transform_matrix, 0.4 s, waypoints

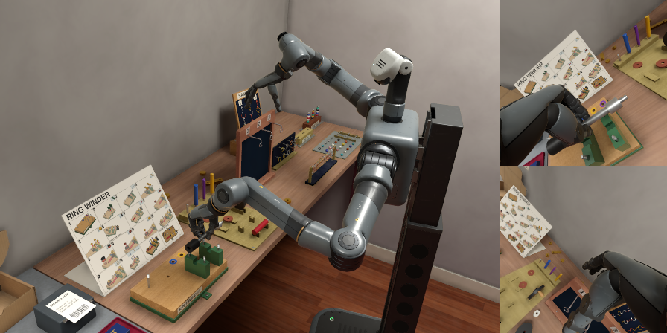R 501 -67 432, 0 0 -100, 100 0 0, 96, tips 17 -13 122, 29 106 123, 6 107 125, -18 107 121. L 548 390 163, -1 0 -100, -97 23 1, 5, tips 16 -34 123, 24 -56 125, 6 -56 124, -14 -43 57. Base. Camera 77 1556 1069, 24 -85 -47, -96 -29 4
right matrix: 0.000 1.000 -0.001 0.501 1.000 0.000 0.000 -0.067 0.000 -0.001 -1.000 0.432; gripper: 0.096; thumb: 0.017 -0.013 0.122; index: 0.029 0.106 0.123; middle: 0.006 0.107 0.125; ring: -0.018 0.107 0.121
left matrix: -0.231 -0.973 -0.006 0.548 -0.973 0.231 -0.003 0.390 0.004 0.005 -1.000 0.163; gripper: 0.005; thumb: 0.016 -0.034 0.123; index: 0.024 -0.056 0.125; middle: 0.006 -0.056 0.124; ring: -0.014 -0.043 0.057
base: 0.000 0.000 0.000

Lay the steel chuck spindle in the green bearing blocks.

right matrix: 0.000 1.000 0.000 0.500 1.000 0.000 0.000 -0.067 0.000 0.000 -1.000 0.432
left matrix: -0.230 -0.973 -0.006 0.550 -0.973 0.230 0.003 0.402 -0.002 0.007 -1.000 0.137; gripper: 0.000; thumb: 0.024 -0.073 0.102; index: 0.022 -0.032 0.114; middle: 0.006 -0.039 0.113; ring: -0.013 -0.043 0.057
